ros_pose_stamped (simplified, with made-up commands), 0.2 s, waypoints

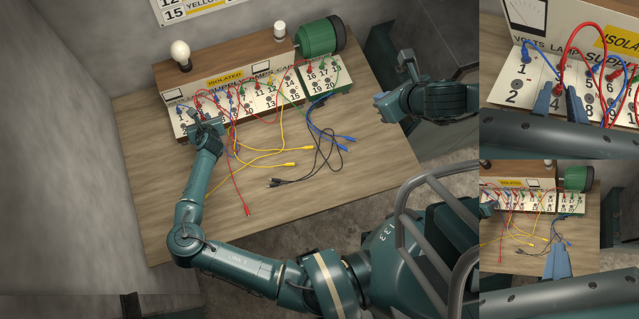R 400 -41 1260, 53 8 -84, 26 -96 7, 0. L 656 363 932, 76 -1 -65, 0 -100 1, 24. Base. Camera 80 329 2051, 34 -3 -94, -30 -95 -8
right_pose: {position: {x: 0.4003, y: -0.0410, z: 1.2605}, orientation: {x: -0.950, y: -0.137, z: -0.281, w: 0.002}}
right_gripper: {position: 0.0000}
left_pose: {position: {x: 0.6557, y: 0.3629, z: 0.9315}, orientation: {x: 0.908, y: 0.000, z: 0.420, w: 0.005}}
left_gripper: {position: 0.0237}
base: {forward: 0.0000, left: 0.0000, turn_left: 0.000}

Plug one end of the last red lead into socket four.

right_pose: {position: {x: 0.4004, y: -0.0409, z: 1.2600}, orientation: {x: -0.950, y: -0.137, z: -0.281, w: 0.001}}
right_gripper: {position: 0.0003}
left_pose: {position: {x: 0.6553, y: 0.3624, z: 0.9314}, orientation: {x: 0.908, y: -0.001, z: 0.420, w: 0.005}}
left_gripper: {position: 0.0239}
base: {forward: -0.0002, left: 0.0002, turn_left: 0.000}
